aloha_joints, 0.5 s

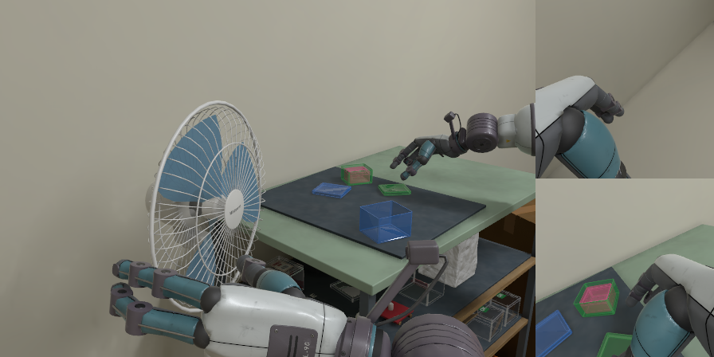R joints 104 94 -75 98 -122 29 -80, 759 -700 74, 64 39 -67, 53 -85 1, 53, tips 22 8 153, 22 109 154, 9 54 92. L joints 55 17 16 139 8 -63 86, 712 366 283, 92 -40 -2, -39 -89 -24, 119, tips 21 14 152, 30 -130 154, 6 -130 154. Torso joints 272. Base. Camera 420 722 537, 46 -83 -32, -88 -48 -3
[0.958, 0.296, 0.282, 2.421, 0.134, -1.095, 1.497, 1.00, 0.021, 0.014, 0.152, 0.030, -0.130, 0.154, 0.006, -0.130, 0.154, 1.817, 1.638, -1.317, 1.707, -2.127, 0.507, -1.400, 0.44, 0.022, 0.008, 0.153, 0.022, 0.109, 0.154, 0.009, 0.054, 0.092, 0.272, 0.000, 0.000, 0.000]

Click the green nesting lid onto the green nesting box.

[0.958, 0.295, 0.282, 2.420, 0.132, -1.096, 1.497, 1.00, 0.021, 0.013, 0.152, 0.030, -0.130, 0.154, 0.006, -0.130, 0.154, 1.791, 1.700, -1.364, 1.777, -2.280, 0.426, -1.185, 0.47, 0.022, 0.006, 0.153, 0.022, 0.111, 0.154, 0.009, 0.054, 0.093, 0.272, 0.000, 0.000, 0.000]
